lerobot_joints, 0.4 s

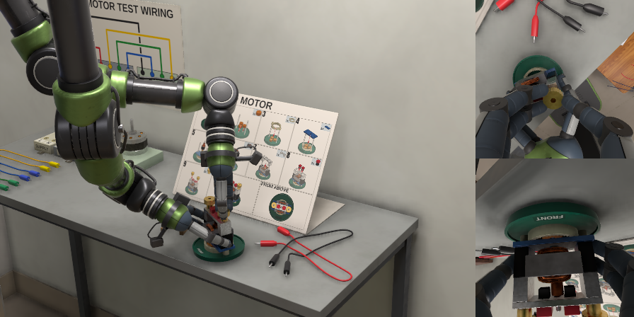R joints -53 2 54 -56 -91 14, 433 -79 46, 78 -18 -59, 22 98 0, 83, tips 0 -51 145, 12 49 146, -12 50 146. L joints -36 18 64 40 -86 83, 431 -118 120, 0 0 -100, -63 -78 -1, 16, tips 0 17 145, 12 -16 146, -12 -16 146. Torso joints 832. Base. Camera -417 -1299 855, 55 73 -39, 79 -61 -4
{"right_j1.pos": -52.6, "right_j2.pos": 2.4, "right_j3.pos": 53.6, "right_j4.pos": -56.1, "right_j5.pos": -91.2, "right_j6.pos": 14.1, "right_grip.pos": 66, "right_thumb_x.pos": 0.0, "right_thumb_y.pos": -51.1, "right_thumb_z.pos": 145.1, "right_index_x.pos": 11.5, "right_index_y.pos": 49.4, "right_index_z.pos": 146.0, "right_middle_x.pos": -11.5, "right_middle_y.pos": 49.5, "right_middle_z.pos": 145.6, "left_j1.pos": -36.0, "left_j2.pos": 17.9, "left_j3.pos": 64.3, "left_j4.pos": 39.7, "left_j5.pos": -85.7, "left_j6.pos": 82.7, "left_grip.pos": 13, "left_thumb_x.pos": 0.0, "left_thumb_y.pos": 16.9, "left_thumb_z.pos": 144.7, "left_index_x.pos": 11.5, "left_index_y.pos": -16.2, "left_index_z.pos": 145.9, "left_middle_x.pos": -11.5, "left_middle_y.pos": -15.9, "left_middle_z.pos": 146.2, "t1.pos": 831.7, "forward.pos": 0.0, "left.pos": 0.0, "turn_left.pos": 0.0}

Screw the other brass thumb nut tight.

{"right_j1.pos": -52.7, "right_j2.pos": 2.3, "right_j3.pos": 53.7, "right_j4.pos": -56.2, "right_j5.pos": -91.2, "right_j6.pos": 14.2, "right_grip.pos": 54, "right_thumb_x.pos": 0.0, "right_thumb_y.pos": -20.3, "right_thumb_z.pos": 142.0, "right_index_x.pos": 11.5, "right_index_y.pos": 24.6, "right_index_z.pos": 144.4, "right_middle_x.pos": -11.5, "right_middle_y.pos": 24.2, "right_middle_z.pos": 143.3, "left_j1.pos": -40.1, "left_j2.pos": 31.0, "left_j3.pos": 43.7, "left_j4.pos": 18.7, "left_j5.pos": -110.3, "left_j6.pos": 28.6, "left_grip.pos": 1, "left_thumb_x.pos": 0.0, "left_thumb_y.pos": 6.6, "left_thumb_z.pos": 140.3, "left_index_x.pos": 11.5, "left_index_y.pos": -8.5, "left_index_z.pos": 143.4, "left_middle_x.pos": -11.5, "left_middle_y.pos": -8.4, "left_middle_z.pos": 143.6, "t1.pos": 831.8, "forward.pos": 0.0, "left.pos": 0.0, "turn_left.pos": 0.0}
